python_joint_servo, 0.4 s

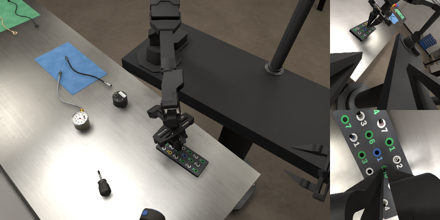R joints 40 30 83 11 56 136, 437 -111 28, 5 25 -97, 98 -20 0, 4. L joints 14 -1 123 77 69 92, 353 207 176, -4 -93 -36, -87 -15 47, 66. Camera 870 109 852, -52 -34 -79, -59 81 4
right.servo_j([0.698, 0.523, 1.442, 0.194, 0.977, 2.379])
right.gripper.move(0.004)
left.servo_j([0.240, -0.011, 2.149, 1.351, 1.213, 1.605])
left.gripper.move(0.066)

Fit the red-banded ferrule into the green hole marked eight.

right.servo_j([0.698, 0.524, 1.442, 0.194, 0.978, 2.379])
right.gripper.move(0.016)
